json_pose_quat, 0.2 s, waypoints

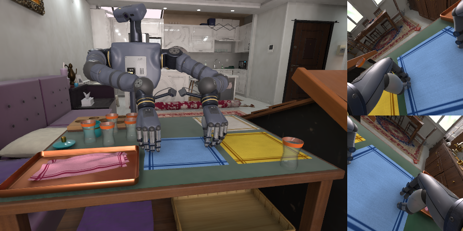R 686 130 16, 2 7 -100, 99 15 3, 17, tips 15 17 125, 21 50 126, 4 47 126, -12 47 121, -27 51 109. L 658 314 15, 4 -7 -100, -99 -14 -3, 0, tips 15 -33 124, 21 -47 124, 4 -49 125, -12 -47 122, -28 -49 110. Base. Camera 1282 155 286, -96 5 -26, 6 100 0
{"right": {"position": [0.686, 0.130, 0.016], "rotation": [0.016, -0.652, -0.757, -0.031], "gripper": 0.017, "thumb": [0.015, 0.017, 0.125], "index": [0.021, 0.050, 0.126], "middle": [0.004, 0.047, 0.126], "ring": [-0.012, 0.047, 0.121], "little": [-0.027, 0.051, 0.109]}, "left": {"position": [0.658, 0.314, 0.015], "rotation": [0.012, 0.755, -0.654, 0.037], "gripper": 0.000, "thumb": [0.015, -0.033, 0.124], "index": [0.021, -0.047, 0.124], "middle": [0.004, -0.049, 0.125], "ring": [-0.012, -0.047, 0.122], "little": [-0.028, -0.049, 0.110]}, "base": [0.000, 0.000, 0.000]}

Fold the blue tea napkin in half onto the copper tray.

{"right": {"position": [0.686, 0.129, 0.012], "rotation": [0.017, -0.653, -0.757, -0.030], "gripper": 0.000, "thumb": [0.016, 0.041, 0.121], "index": [0.020, 0.042, 0.123], "middle": [0.005, 0.042, 0.124], "little": [-0.027, 0.049, 0.109]}, "left": {"position": [0.659, 0.314, 0.011], "rotation": [0.013, 0.755, -0.654, 0.036], "thumb": [0.020, -0.072, 0.104], "index": [0.019, -0.028, 0.114], "middle": [0.005, -0.039, 0.119]}}
